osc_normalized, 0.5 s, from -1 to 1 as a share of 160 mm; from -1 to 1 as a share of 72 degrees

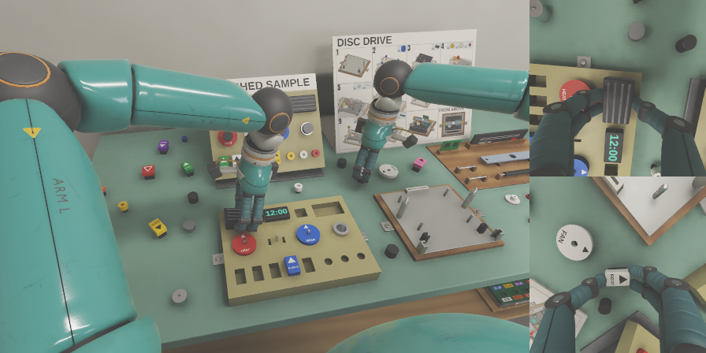R 578 -206 831, 0 1 -100, -75 66 0, 29, tips 0 -24 145, 12 23 146, -12 23 147. L 477 111 850, 0 22 -98, 100 3 0, 35, tips 0 26 145, 12 -26 146, -12 -27 146. Base. Camera 69 153 1319, 73 -16 -67, -20 -98 1

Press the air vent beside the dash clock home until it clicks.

[0.000, 0.000, 0.000, 0.000, 0.000, 0.000, 0.77, 0.000, 0.000, 0.000, 0.000, 0.000, 0.000, 0.000, 0.000, 0.000, -0.003, -0.008, 0.025, -0.047, 0.009, -0.007, 0.67, 0.000, 0.021, 0.012, 0.000, -0.018, 0.008, 0.000, -0.017, 0.007, 0.000, 0.000, 0.000]
